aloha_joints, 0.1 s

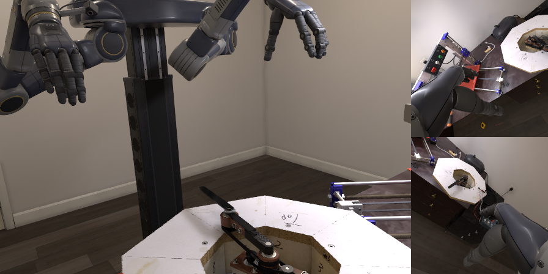R joints 86 72 -49 113 75 -98 13, 399 -391 297, 0 0 -100, 100 0 0, 96, tips 15 -12 123, 21 106 124, 4 106 125, -13 107 122, -28 104 102. L joints -52 82 44 84 -60 -98 -15, 558 45 347, 0 0 -100, -100 0 0, 94, tips 40 -2 125, 22 -111 122, 4 -112 125, -13 -109 121, -28 -105 102. Torso joints 533. Camera 1065 -521 355, -81 53 -25, 56 83 -6
[-0.913, 1.423, 0.775, 1.464, -1.043, -1.711, -0.265, 0.98, 0.040, -0.002, 0.125, 0.022, -0.111, 0.122, 0.004, -0.112, 0.125, -0.013, -0.109, 0.121, -0.028, -0.105, 0.102, 1.499, 1.250, -0.857, 1.966, 1.308, -1.715, 0.229, 1.00, 0.015, -0.012, 0.123, 0.021, 0.106, 0.124, 0.004, 0.106, 0.125, -0.013, 0.107, 0.122, -0.028, 0.104, 0.102, 0.533]

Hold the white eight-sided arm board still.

[-0.915, 1.420, 0.776, 1.467, -1.043, -1.711, -0.266, 0.50, 0.070, -0.087, 0.084, 0.027, -0.141, 0.100, 0.004, -0.150, 0.106, -0.017, -0.139, 0.103, -0.036, -0.117, 0.092, 1.499, 1.250, -0.857, 1.966, 1.308, -1.715, 0.229, 1.00, 0.015, -0.012, 0.123, 0.021, 0.106, 0.124, 0.004, 0.106, 0.125, -0.013, 0.107, 0.122, -0.028, 0.104, 0.102, 0.533]
